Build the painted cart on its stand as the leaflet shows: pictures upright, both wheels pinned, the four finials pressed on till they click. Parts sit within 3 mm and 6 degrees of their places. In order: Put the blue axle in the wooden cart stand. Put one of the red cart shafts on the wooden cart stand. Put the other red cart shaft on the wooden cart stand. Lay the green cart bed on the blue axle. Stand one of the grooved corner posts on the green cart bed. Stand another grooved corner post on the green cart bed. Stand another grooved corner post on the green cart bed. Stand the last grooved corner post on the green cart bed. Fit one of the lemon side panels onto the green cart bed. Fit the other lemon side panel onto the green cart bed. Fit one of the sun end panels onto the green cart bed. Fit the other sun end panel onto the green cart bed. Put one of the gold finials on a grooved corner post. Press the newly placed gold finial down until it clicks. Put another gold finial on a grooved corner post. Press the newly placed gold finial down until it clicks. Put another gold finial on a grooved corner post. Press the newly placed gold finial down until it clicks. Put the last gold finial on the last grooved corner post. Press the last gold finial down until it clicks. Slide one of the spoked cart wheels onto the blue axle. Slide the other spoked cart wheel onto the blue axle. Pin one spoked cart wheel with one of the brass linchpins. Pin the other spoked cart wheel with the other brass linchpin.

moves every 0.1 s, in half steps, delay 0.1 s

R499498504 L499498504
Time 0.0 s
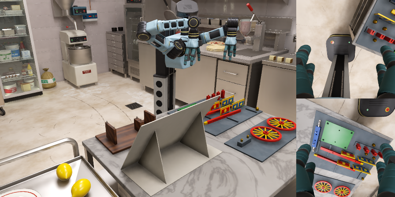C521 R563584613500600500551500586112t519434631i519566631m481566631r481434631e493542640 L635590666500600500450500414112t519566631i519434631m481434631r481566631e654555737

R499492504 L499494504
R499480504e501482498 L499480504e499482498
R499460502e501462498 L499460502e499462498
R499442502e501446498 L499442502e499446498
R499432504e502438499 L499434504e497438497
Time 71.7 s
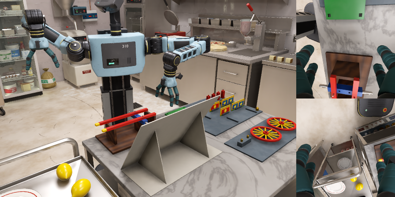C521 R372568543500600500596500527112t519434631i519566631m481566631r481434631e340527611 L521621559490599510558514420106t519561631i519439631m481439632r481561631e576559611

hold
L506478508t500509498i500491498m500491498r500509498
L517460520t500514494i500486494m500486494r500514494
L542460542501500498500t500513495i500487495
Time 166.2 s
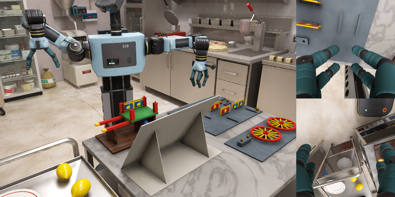C521 R372568543500600500596500527112t519434631i519566631m481566631r481434631e340527611 L574609581498600502440500420020t518518631i519482631m481482631r481518631e575562657

L658532564502414494500e486504533
L658534566501414496500e491502522
L658536566499414496500e495500511
L658540566499414496500e502502499
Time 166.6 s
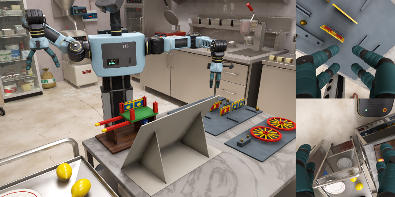C521 R372568543500600500596500527112t519434631i519566631m481566631r481434631e340527611 L598614590498600502482502402020t518518631i519482631m481482631r481518631e573562661

L655544567500416494500
L653548566500416494500
L646556564500420494500
L631564558500426494500
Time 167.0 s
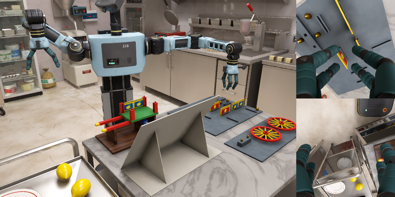C521 R372568543500600500596500527112t519434631i519566631m481566631r481434631e340527611 L622621599498600501527501404020t518518631i519482631m481482631r481518631e575563657

L605574546500436494500
L573582534500450494500
L544572521499466496500
L521546513
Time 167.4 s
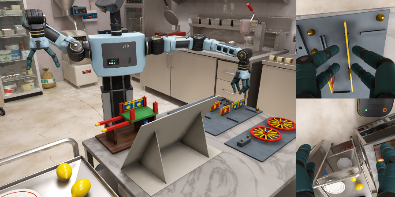C521 R372568543500600500596500527112t519434631i519566631m481566631r481434631e340527611 L638633606499600500557501418020t518518631i519482631m481482631r481518631e577564649

L508522507
hold
hold
hold
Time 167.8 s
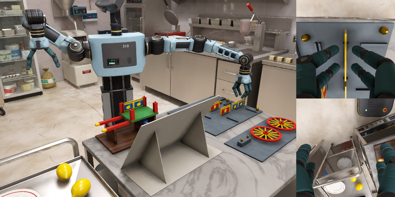C521 R372568543500600500596500527112t519434631i519566631m481566631r481434631e340527611 L640637607500600500561500421020t518518631i519482631m481482631r481518631e578564648

hold
hold
hold
L496498501
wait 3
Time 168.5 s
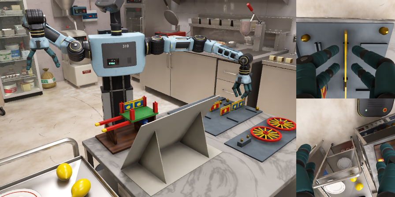C521 R372568543500600500596500527112t519434631i519566631m481566631r481434631e340527611 L640637607500600500561500421020t518518631i519482631m481482631r481518631e578564648

L498516499
L498534499
L500552500
L499558502
L499550502
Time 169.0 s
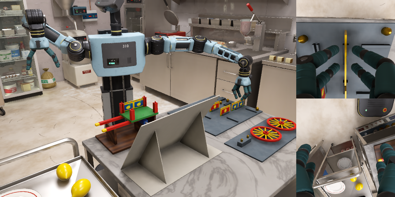C521 R372568543500600500596500527112t519434631i519566631m481566631r481434631e340527611 L640642606500600500561500421020t518518631i519482631m481482631r481518631e578566646

L499536502
L498520501
hold
hold
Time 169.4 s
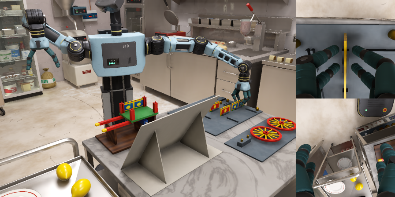C521 R372568543500600500596500527112t519434631i519566631m481566631r481434631e340527611 L640648606500600500561500421020t518518631i519482631m481482631r481518631e578567644

hold
hold
Lt500495500i500505500m500505500r500495500
hold
Lm500505500r500495500
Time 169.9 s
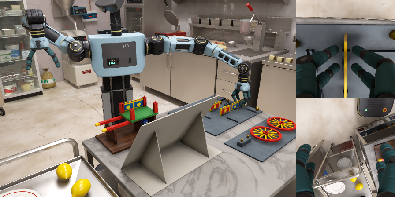C521 R372568543500600500596500527112t519434631i519566631m481566631r481434631e340527611 L640649606500600500561500421016t518516631i519483631m481483631r481517631e578567644

Lt500495500i500505500m500505500r500494500
Lt500495500i500505500m500505500r500495500
Li500505500m500505500r500495500
Lt500495500i500505500m500505500r500494500
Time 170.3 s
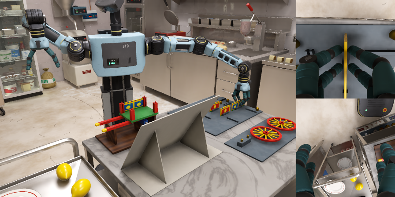C521 R372568543500600500596500527112t519434631i519566631m481566631r481434631e340527611 L640649606500600500561500421005t518510631i519489631m481489631r481510631e578567644

Lt500495500i500505500m500505500r500495500
Lt500499499i500502499m500502499r500498499
Lt500493496i500513494m500514493r500487493
Lt500485491i500524485m500524485r500476485
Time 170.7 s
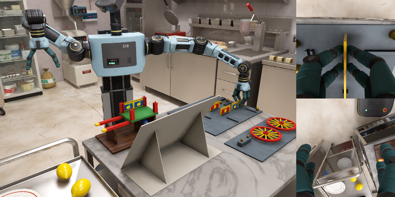C521 R372568543500600500596500527112t519434631i519566631m481566631r481434631e340527611 L640649606500600500561500421000t518508631i519491631m481491631r481508631e578567644

Lt500480489i500530481m500530480r500470480
hold
Lt500482490i500528482
Lr500472481
L498482501
L498452499500502500500
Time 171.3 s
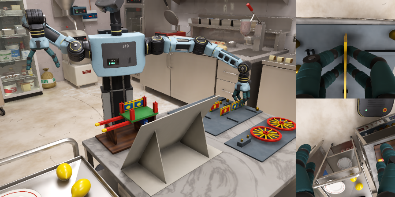C521 R372568543500600500596500527112t519434631i519566631m481566631r481434631e340527611 L640648606500600500561500421000t518507630i519493630m481493631r481507630e578566644

L483422493500512500500
L459400477500532500500
L427396464500552500500
L399402447501566498500e485488558
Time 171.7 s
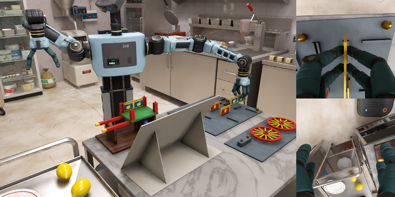C521 R372568543500600500596500527112t519434631i519566631m481566631r481434631e340527611 L635636604500600500551500414000t518507630i519493630m481493631r481506630e577564651

L376414434500574500500e486494548
L363426426502580501500e490498533
L356434424502582501500e493498517
L354442421501584502500e499500502
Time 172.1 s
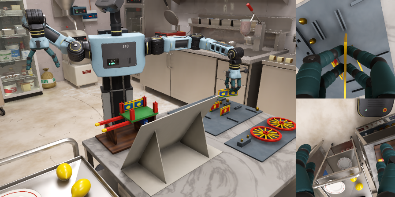C521 R372568543500600500596500527112t519434631i519566631m481566631r481434631e340527611 L616623593502600500512500401000t518507630i519493630m481493631r481506630e575563658

L352444421501584502500
L352446421501586502500
L352448423501588502500
L352450423501588502500
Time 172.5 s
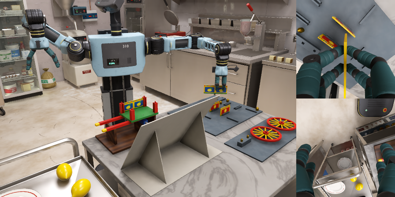C521 R372568543500600500596500527112t519434631i519566631m481566631r481434631e340527611 L593615580502600500468501405000t518507630i519493630m481493631r481506630e576562655

L352450423501588502500
L352450421501588502500
L352450421499590502500
L350452420499590502500e510492390
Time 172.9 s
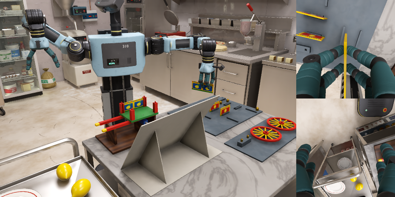C521 R372568543500600500596500527112t519434631i519566631m481566631r481434631e340527611 L571607568502600500429501430000t518507630i519493630m481493631r481506630e579562643

L350454420499590502500e505486378
L350456422501590502500e497480370
L350458422501588502500
L350462422501588502500
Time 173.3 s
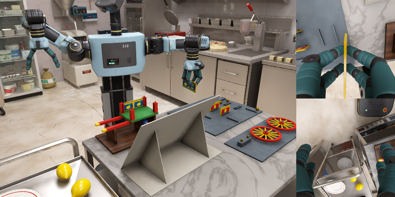C521 R372568543500600500596500527112t519434631i519566631m481566631r481434631e340527611 L548600556501600500404501470000t518507630i519493630m481493631r481506630e579560624

L349466420499588502500
L347468419499588502500
L347474419499588502500
L344478420499586502500
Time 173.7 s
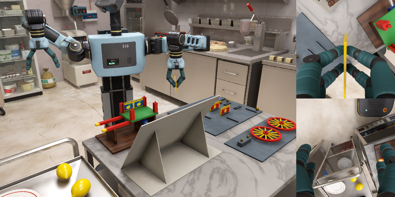C521 R372568543500600500596500527112t519434631i519566631m481566631r481434631e340527611 L526595543501600500401501516000t518507630i519493630m481493631r481506630e572557601

L344484420499586502500
L343490418499584502500e390482378
L350504422499582502500
L361522427499576502500
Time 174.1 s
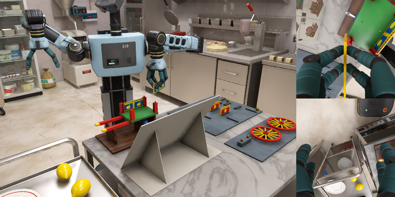C521 R372569543500600500596500527112t519434631i519566631m481566631r481434631e340527612 L502593530501600501418500558000t518507630i519493630m481493631r481506630e556554581

L387546444498564501500
L422566462498550501500
L456566481498534501500
L481548492498520501500
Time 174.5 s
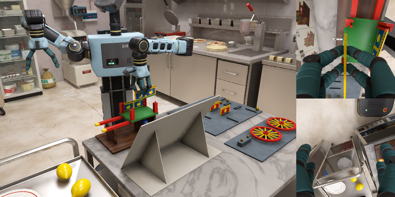C521 R371569543500600500596500527112t519434631i519566631m481566631r481434631e340527612 L487602522501600501439500579000t518507630i519493630m481493631r481506630e544557572

hold
L498510501
hold
hold
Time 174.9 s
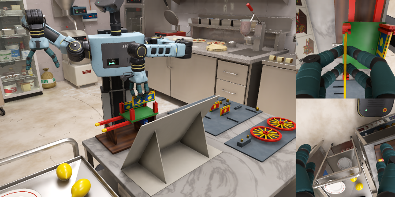C521 R372569543500600500596500527112t519434631i519566631m481566631r481434631e340527612 L487605522501600500442500582000t518507630i519493630m481493631r481506630e543559572

hold
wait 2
L505498506
hold
hold
